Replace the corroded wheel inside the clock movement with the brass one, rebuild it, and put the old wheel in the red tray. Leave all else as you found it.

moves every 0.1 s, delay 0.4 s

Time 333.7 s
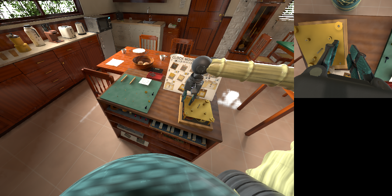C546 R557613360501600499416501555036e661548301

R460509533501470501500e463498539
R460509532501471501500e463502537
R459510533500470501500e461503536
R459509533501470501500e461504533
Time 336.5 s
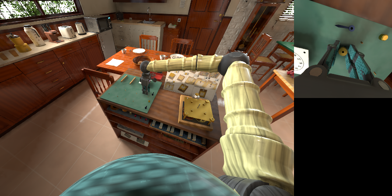C546 R491643412500600500461500408029e596555360

hold
R499489499500499500500
R501477499500495500500
R508469496500486500500e511488493
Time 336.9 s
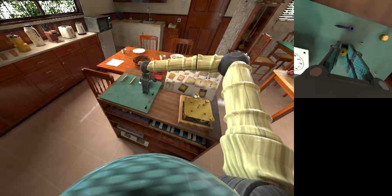C546 R491643412500600500461500408020e596556360

R518470491500477500500e521491489
R531475486500471500500e531493484
R541479482500467500500e541495478
R545483478499465500500e544499475
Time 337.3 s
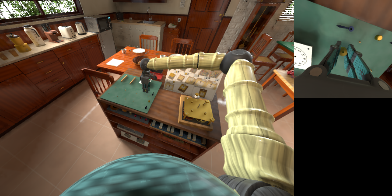C546 R492636412500600500466500406019e597553360

R546483478499465500500e545500472
R546483479499465499500e544500470
R546484478499464499500e541501469
R546484478499464500500e541501466
